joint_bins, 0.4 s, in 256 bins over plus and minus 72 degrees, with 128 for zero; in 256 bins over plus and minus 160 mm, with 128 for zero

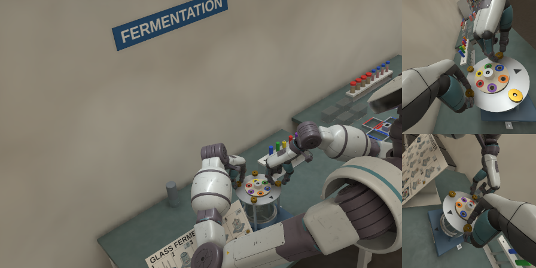R joints 43 35 -42 125 40 -80 16, 559 -39 215, 2 -1 -100, 75 66 1, 12, tips 21 36 152, 24 82 154, 9 54 80. L joints 58 37 -47 99 73 -72 -26, 675 83 211, 0 0 -100, -35 94 0, 10, tips 19 -38 152, 25 -84 155, 9 -54 81. Torso joints 543. Base. Camera -386 929 1378, 70 -46 -55, -61 -78 -12

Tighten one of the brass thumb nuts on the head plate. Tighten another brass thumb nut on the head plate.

142 129 122 108 182 129 53 22 129 131 128 128 126 128 128 128 137 119 125 130 147 71 117 211 22 128 128 128 128 128 128 128 128 128 128 128 128 128
